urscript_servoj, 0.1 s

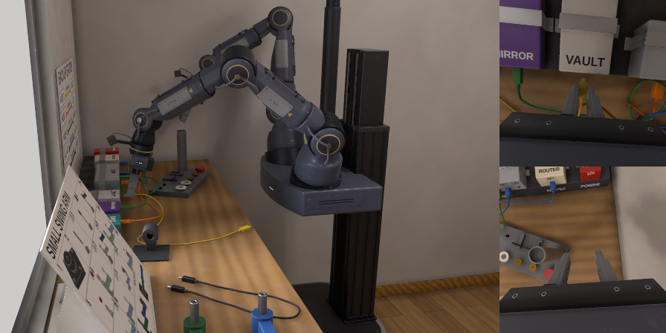R joints 30 -3 14 118 -18 35 -7, 416 -341 199, 44 -1 -90, -2 -100 0, 40. L joints -9 54 5 74 -37 46 33, 627 101 61, 26 -1 -97, -1 -100 1, 12. Torso joints 430. Base. Camera 645 1603 548, -24 -93 -27, -97 24 1
servoj([0.5294, -0.0450, 0.2471, 2.0627, -0.3074, 0.6029, -0.1301]) # right
rq_move(162) # right
servoj([-0.1588, 0.9449, 0.0848, 1.2939, -0.6428, 0.8062, 0.5798]) # left
rq_move(227) # left
set_torso([0.430])
set_base([0.000, 0.000, 0.0000])

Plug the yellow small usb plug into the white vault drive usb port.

servoj([-0.1597, 0.9591, 0.0826, 1.2673, -0.6445, 0.8127, 0.5735]) # left
rq_move(239) # left
set_base([0.000, 0.000, -0.0003])
